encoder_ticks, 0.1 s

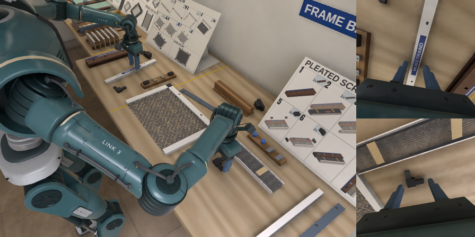R joints 48 57 -57 89 -111 86 29, 469 -368 882, 0 0 -100, -6 -100 0, 64. L joints 66 53 -82 89 -104 79 -136, 484 307 883, 0 0 -100, -14 99 0, 40. Torso joints 460. Base. Camera 77 -716 1577, 39 60 -70, 84 -54 1
2592,2698,1400,3056,780,3022,2380,64,2797,2649,1119,3056,863,2946,506,40,460,0,0,2048

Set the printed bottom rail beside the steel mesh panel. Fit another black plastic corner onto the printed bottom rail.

2581,2691,1394,3041,772,3003,2375,64,2783,2643,1114,3046,854,2926,502,40,460,0,0,2048
